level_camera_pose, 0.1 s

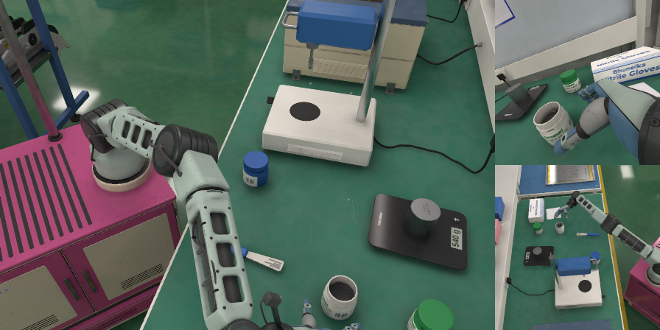R 154 772 355, 43 50 75, 87 0 -50, 81, tips 13 -11 103, 18 89 104, 3 89 105, -11 90 102, -23 87 86. Camera 844, 0 71 70, 100 0 0
R539693339543550575587500450081t500500500i500500500m500500500r500500500l500500500

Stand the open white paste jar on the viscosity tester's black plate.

R539693340i500499501r500499500l500501499
